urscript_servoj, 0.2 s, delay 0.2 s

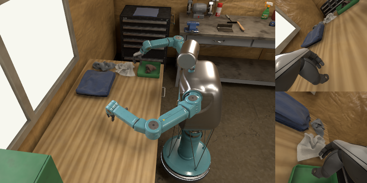R joints 121 75 -107 106 66 -74 62, 538 -438 935, -7 4 -100, 88 -46 -8, 47, tips 15 16 124, 21 77 125, 4 78 125. L joints 92 48 -76 79 99 -62 -29, 619 240 902, 0 0 -100, -57 82 0, 31, tips 15 -24 124, 21 -70 125, 4 -70 125. Torso joints 211. Base. Camera 291 1210 1979, 11 -76 -64, -99 -15 1
servoj([2.1172, 1.3160, -1.8629, 1.8556, 1.1601, -1.2828, 1.0855]) # right
rq_move(129) # right
set_thumb([0.015, 0.016, 0.124]) # right
set_index([0.021, 0.077, 0.125]) # right
set_middle([0.004, 0.078, 0.125]) # right
servoj([1.6089, 0.8405, -1.3214, 1.3794, 1.7286, -1.0836, -0.5019]) # left
rq_move(172) # left
set_thumb([0.015, -0.024, 0.124]) # left
set_index([0.021, -0.070, 0.125]) # left
set_middle([0.004, -0.070, 0.125]) # left
set_torso([0.211])
set_base([0.000, 0.000, 0.0000])

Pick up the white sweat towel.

servoj([2.0627, 1.2045, -1.8974, 1.8225, 1.0617, -1.2644, 1.2799]) # right
rq_move(154) # right
set_thumb([0.015, 0.021, 0.124]) # right
set_index([0.021, 0.072, 0.125]) # right
set_middle([0.004, 0.073, 0.125]) # right
servoj([1.6117, 0.8422, -1.3203, 1.3817, 1.7291, -1.0856, -0.5002]) # left
set_middle([0.004, -0.069, 0.125]) # left
set_torso([0.210])
